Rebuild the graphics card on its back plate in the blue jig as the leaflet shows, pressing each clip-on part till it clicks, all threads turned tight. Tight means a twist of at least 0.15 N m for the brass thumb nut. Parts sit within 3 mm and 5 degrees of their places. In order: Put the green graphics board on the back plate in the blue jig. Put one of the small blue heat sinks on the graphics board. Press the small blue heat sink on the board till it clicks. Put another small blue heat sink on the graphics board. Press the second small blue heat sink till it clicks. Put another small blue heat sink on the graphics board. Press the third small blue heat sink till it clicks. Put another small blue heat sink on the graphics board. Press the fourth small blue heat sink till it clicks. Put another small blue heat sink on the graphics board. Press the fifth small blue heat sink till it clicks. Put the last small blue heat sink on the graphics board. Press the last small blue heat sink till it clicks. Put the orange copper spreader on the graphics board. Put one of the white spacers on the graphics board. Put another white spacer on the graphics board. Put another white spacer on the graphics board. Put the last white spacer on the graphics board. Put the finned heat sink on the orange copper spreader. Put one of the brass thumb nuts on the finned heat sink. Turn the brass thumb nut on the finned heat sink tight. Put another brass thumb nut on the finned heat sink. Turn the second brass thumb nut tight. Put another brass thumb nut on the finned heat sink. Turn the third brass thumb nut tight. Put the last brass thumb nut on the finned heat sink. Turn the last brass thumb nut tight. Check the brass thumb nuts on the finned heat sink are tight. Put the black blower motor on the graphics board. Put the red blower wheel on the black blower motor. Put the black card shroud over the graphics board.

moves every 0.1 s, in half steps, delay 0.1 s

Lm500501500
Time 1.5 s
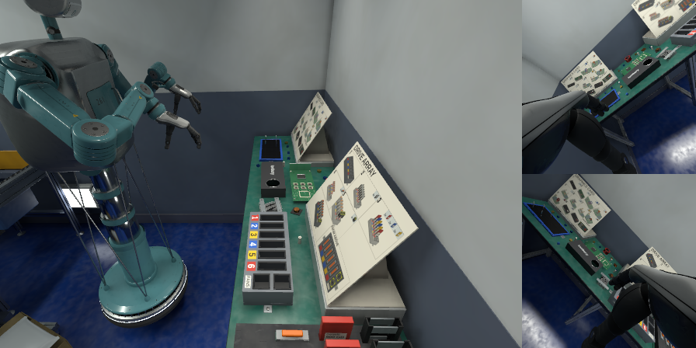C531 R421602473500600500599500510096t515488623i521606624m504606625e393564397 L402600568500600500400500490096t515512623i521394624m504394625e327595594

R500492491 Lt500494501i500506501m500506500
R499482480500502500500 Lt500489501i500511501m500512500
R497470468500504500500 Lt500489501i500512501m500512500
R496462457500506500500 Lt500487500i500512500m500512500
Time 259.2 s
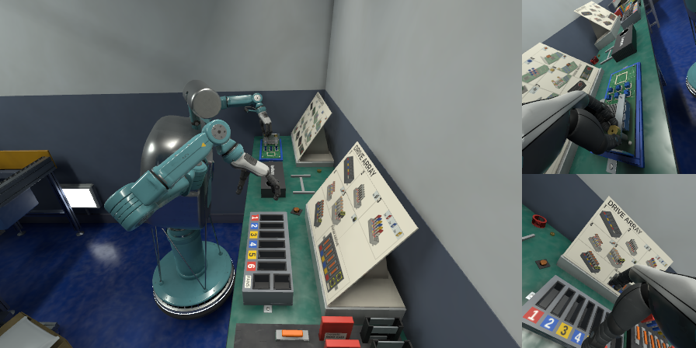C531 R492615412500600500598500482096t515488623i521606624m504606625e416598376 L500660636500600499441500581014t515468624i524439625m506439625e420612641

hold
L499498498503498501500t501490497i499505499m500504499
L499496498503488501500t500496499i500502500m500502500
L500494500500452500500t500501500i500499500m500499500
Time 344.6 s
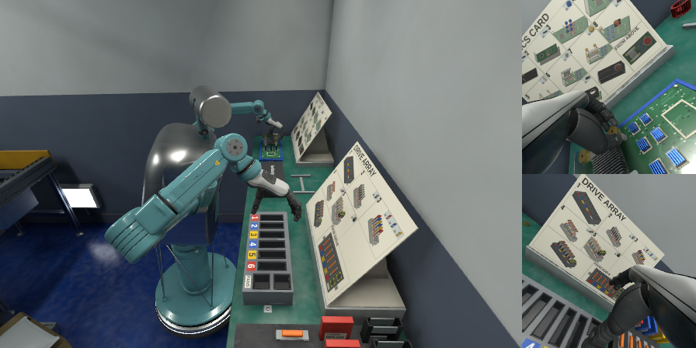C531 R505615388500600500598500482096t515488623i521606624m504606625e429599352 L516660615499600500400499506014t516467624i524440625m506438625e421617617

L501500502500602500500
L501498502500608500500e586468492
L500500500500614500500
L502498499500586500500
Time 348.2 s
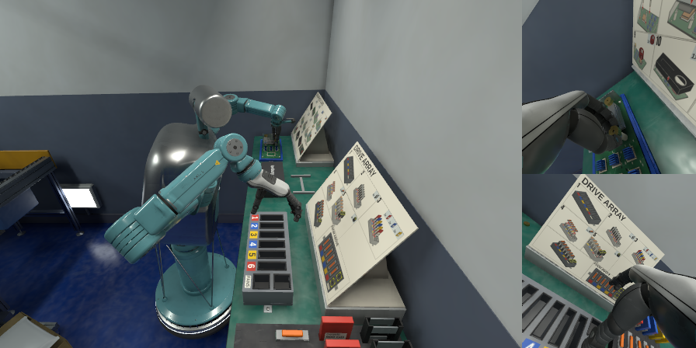C531 R505615388500600500598500482096t515488623i521606624m504606625e429599352 L517660616500600500515500401016t515469625i524438626m507438626e452604611

L500500500500612500500t501490497i499503498m499506497
L499500498500616500500t501485496i498505498m499508497
L499500498499618498500i499506498m500507497
L498500501499616498500
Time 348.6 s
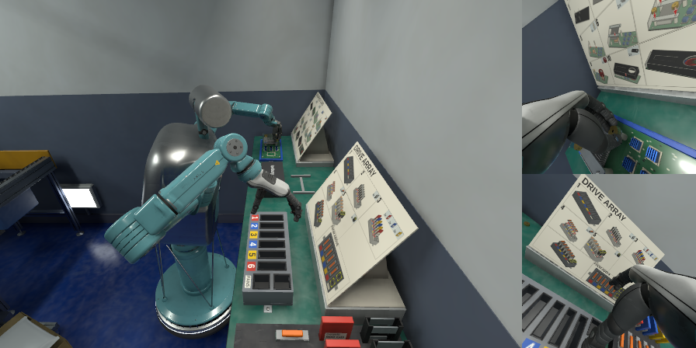C531 R505615388500600500598500482096t515488623i521606624m504606625e429599352 L517660615499600500440499420014t516468624i524438625m506439625e434610616

L498500501499610498500t500487496i499506498
L500500500499602498500
L500500500499598498500
L500500500500598500500
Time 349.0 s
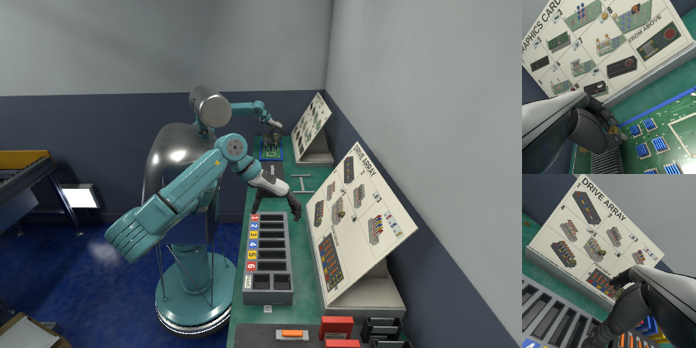C531 R505615388500600500598500482096t515488623i521606624m504606625e429599352 L516660616499600500401499484014t516467624i524439625m506439625e421616617

L500500500500600500500
L500500500500600500500e550476501
L500500500500602500500
L500498500500608500500e591468489
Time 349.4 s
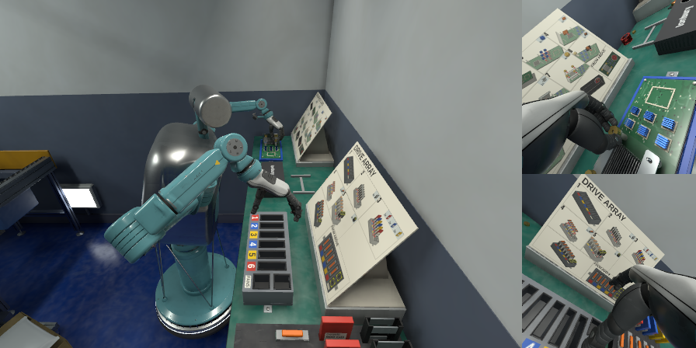C531 R505615388500600500598500482096t515488623i521606624m504606625e429599352 L516660616499600500415499552014t516467624i524439625m506439625e426614617

L500500500499610498500
L501498497499576498500
hold
L499498498502506499500
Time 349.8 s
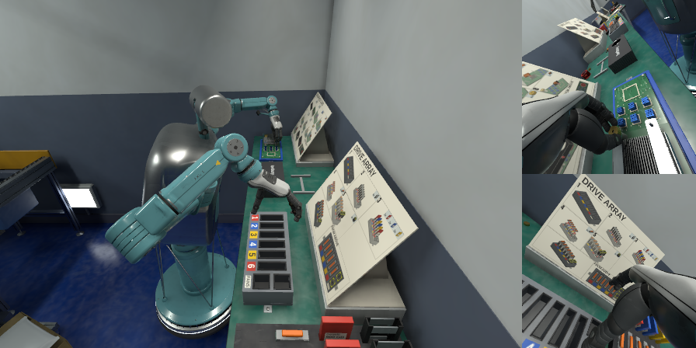C531 R505615388500600500598500482096t515488623i521606624m504606625e429599352 L516660616500600499461501592014t516468624i524439625m506439625e444610614

hold
Lt499487496
Lt499493498i500503499m500503499
L499496498500496500500t500499500i500501500m500501500
L500496500500474500500t500501500i500499500m500499500
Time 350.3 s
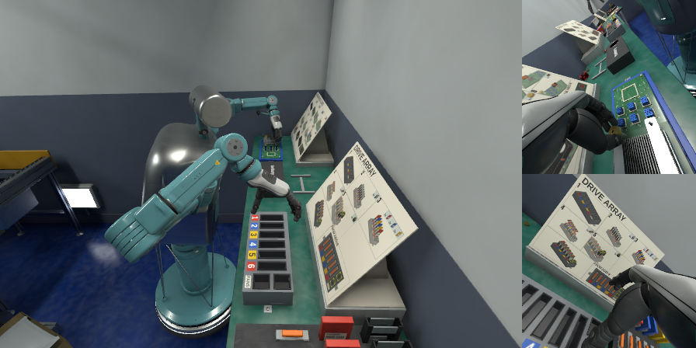C531 R505615388500600500598500482096t515488623i521606624m504606625e429599352 L516660616500600500462500592015t516468624i524439625m506439625e445610614

L500496500497430499500t500501500i500498500m500498500
L498496501496398497500t500501500i500497500m500497500
L497496499495392496500t500502500i500497500m500497500
L499498498496398493500t500503500i500497500m500497500
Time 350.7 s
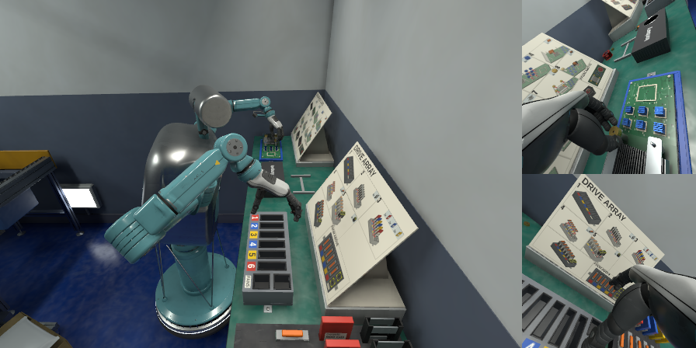C531 R505615388500600500598500482096t515488623i521606624m504606625e429599352 L516659616501600499416501553020t515471625i524436625m506435626e428614617

L499498498498402492500
L499498498501406493500
L501500497499408494500
L502500499499408494500
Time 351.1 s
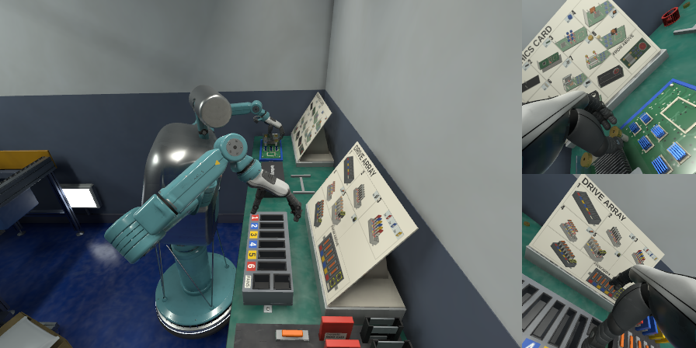C531 R505615388500600500598500482096t515488623i521606624m504606625e429599352 L516659615505600501400505496025t515473625i524434625m506433626e418618617

L500500500502406495500
L502498499504398495500
Re498500501 L504498498504390495500e585456499
L504502498504384495500
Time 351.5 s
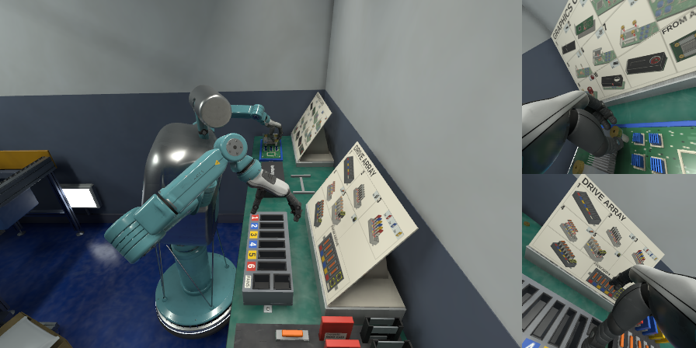C531 R505615388500600500598500482096t515488623i521606624m504606625e429599352 L516659615506600506426509433025t515473625i524434625m506433626e422616617

L504502503508378498500
L502506499507402501500
L502502499505448502500
L497500499503484501500
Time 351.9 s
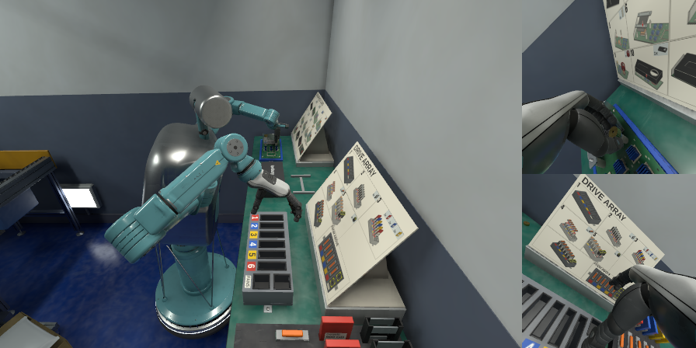C531 R505615388500600500598500482096t515488623i521606624m504606625e429599352 L517659615502599513490513401025t515473625i524434625m506433626e445607614

hold
hold
L501506502t500495499i500502500m500504499e504496498
L501508502500502500500t500493499i500505500m500506499e502498499
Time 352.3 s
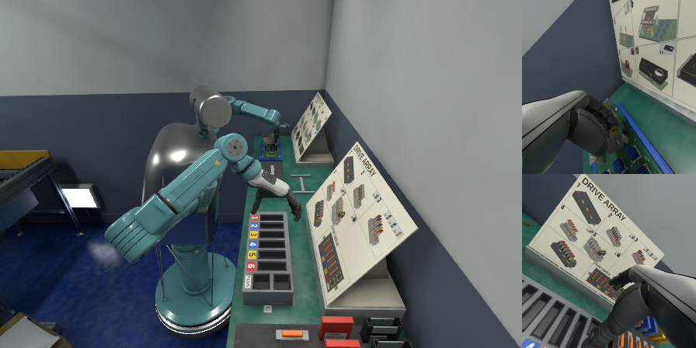C531 R505615388500600500598500482096t515488623i521606624m504606625e429599352 L517660615501599514492514401024t515473625i524434625m506434626e448606613

L500506500500508500500t500493500e490498503
L500502500500518500500t500501500i500505500m500505500
L498500501500540500500t500501500i500501500m501500500
L498502501498562501500t500492497i499503499m500503498
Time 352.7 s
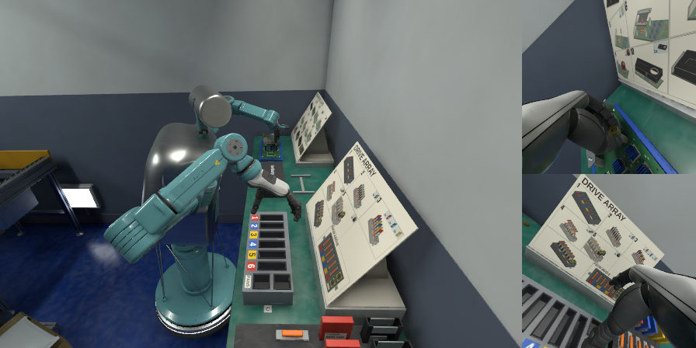C531 R505615388500600500598500482096t515488623i521606624m504606625e428599352 L517660616503599514478514403018t516471625i524439626m506438626e443607614

L497502499498572501500t501482495i498506498m500506497
L497500499500572500500t502476492i498509497m499510496
L498500501499572498500t501479492i498510496
L499500503499574498500t500480493i499511496
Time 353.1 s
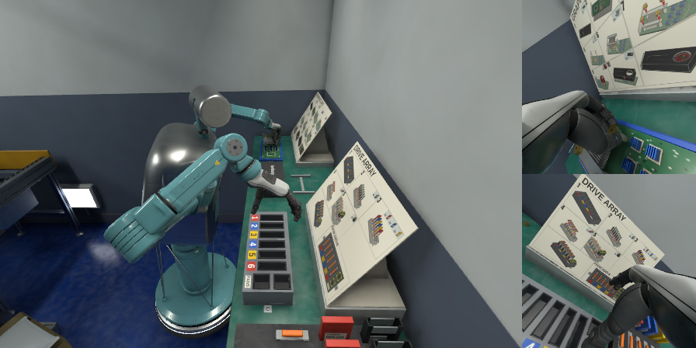C531 R505615388500600500598500482096t515488623i521606624m504606625e428599352 L516661615509599510433513427013t517467624i523439625m506439625e426614617

L498500501500574500500
L498500501500574500500t498480493
L499500503500574500500t497481493m500509496
L501500502499574498500
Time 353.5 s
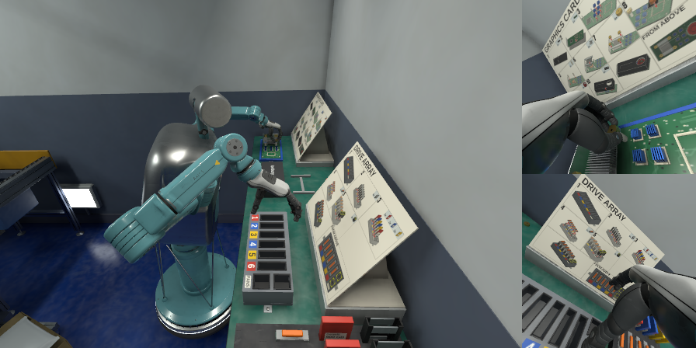C531 R505615388500600500598500482096t515488623i521606624m504606625e428599352 L516661615512599505407513464012t519466624i525439625m505439625e417619617

L501500502499574498500
L501500502500574500500
L500500500502574499500t495481493
L502500499501570497500
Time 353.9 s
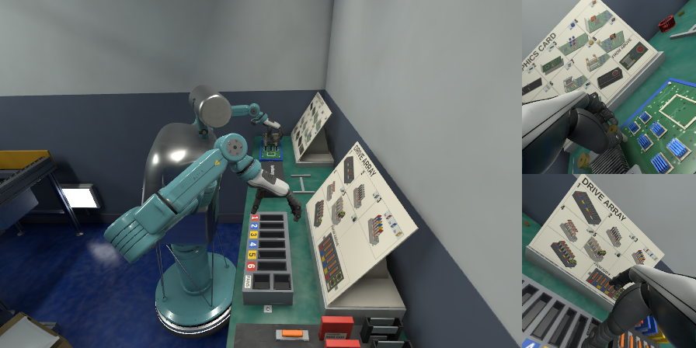C531 R505615388500600500598500482096t515488623i521606624m504606625e428599352 L516661616513599498402513515012t519466624i525439625m505440624e415620617

L502498499499546498500
L501498497500520500500
Lt493481493
hold
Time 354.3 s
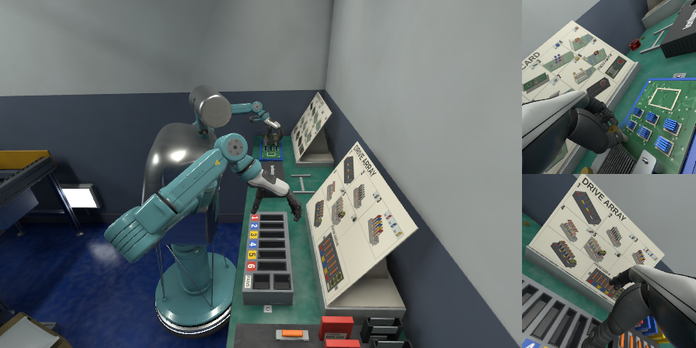C531 R505615388500600500598500482096t515488623i521606624m504606625e428599352 L516661616513599494410514541012t520466624i525439625m505440624e420617617

Lt492481493
L501498497500500500500t495490497i499505499m500504499
L501496497500498500500t501500500i500500501m500501500
L500496496500480500500t500501500i500499500m500499500
L498496496501450502500t500501500i500498500m500498500
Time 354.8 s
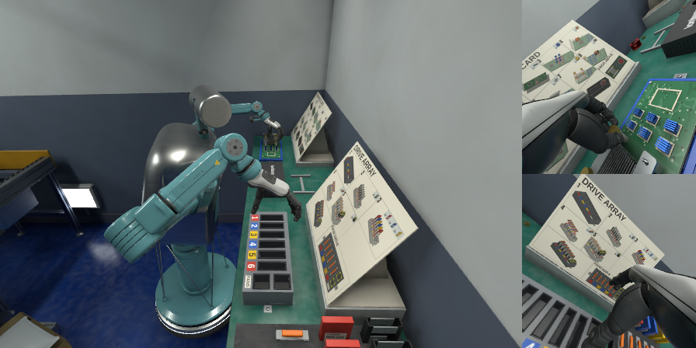C531 R505615388500600500598500482096t515488623i521606624m504606625e428599352 L516660616513599495409514538014t520468624i525439626m505440625e420617617

L498494496501428502500t500501499i500497499m500497499
L500494496502418499500t500502499i500497499m500497499
L500494496501418497500
L501494497499418498500
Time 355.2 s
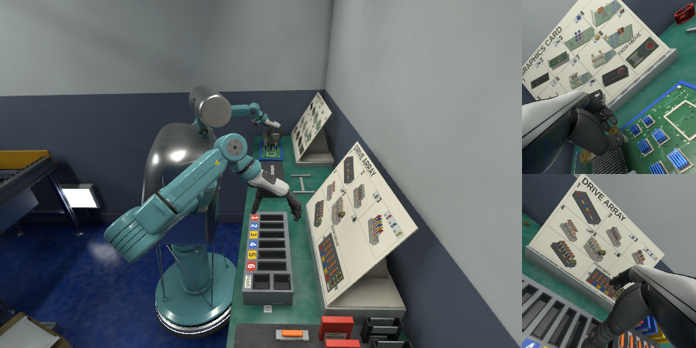C531 R505615388500600500598500482096t515488623i521606624m504606625e428599352 L516660615513599502401513489019t520470624i525436625m505436624e414619617

L504498498500410500500
L504502498500402500500t498501501i499499501m501499501
L504502498501416497500t497501501
L502502499502452499500t496501501m501499501
